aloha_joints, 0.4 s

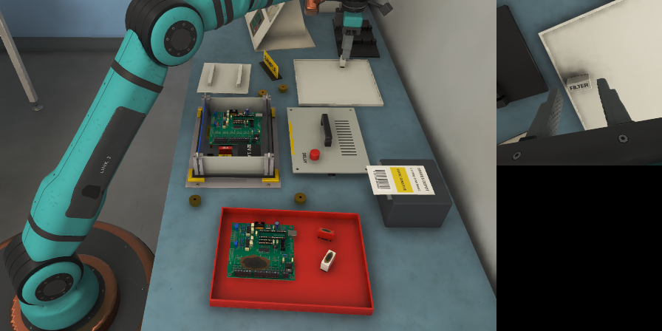R joints -44 35 60 0 84 -134, 735 649 53, 0 0 -100, -3 -100 0, 44. Camera 582 -466 671, -8 70 -70, 99 11 0
[-0.766, 0.619, 1.054, 0.000, 1.463, -2.347, 0.40]

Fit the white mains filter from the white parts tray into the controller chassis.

[-0.767, 0.623, 1.101, 0.000, 1.412, -2.347, 0.40]
